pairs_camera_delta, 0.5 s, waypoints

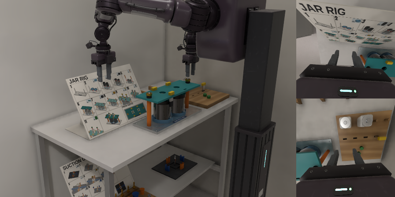R 250 -147 1930, 0 95 33, 65 -25 72, 45. L -202 -95 1509, 0 94 34, 65 -26 72, 42. Base. Camera 653, 0 -94 -33

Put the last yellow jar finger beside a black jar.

R: position x=+109 y=+10 z=+154 rotation rx=+0.2 ry=+0.0 rz=+0.0 | L: position x=+1 y=+1 z=+0 | base forward=+0 left=+0 turn_left=+0.0
